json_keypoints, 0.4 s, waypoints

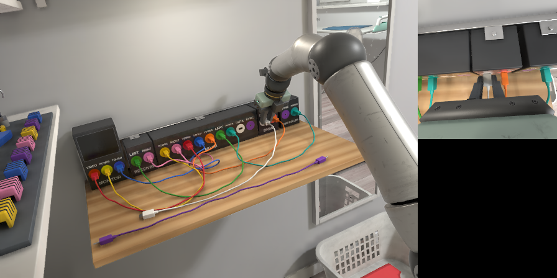R 664 -336 66, 46 -15 -88, -33 -95 -1, 19. Base. Camera -17 473 482, 72 -57 -40, -66 -73 -15
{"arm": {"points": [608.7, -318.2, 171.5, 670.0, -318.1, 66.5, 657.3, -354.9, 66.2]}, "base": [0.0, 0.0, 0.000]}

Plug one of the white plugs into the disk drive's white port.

{"arm": {"points": [607.6, -315.6, 169.0, 674.5, -310.4, 66.0, 656.9, -361.4, 66.1]}}
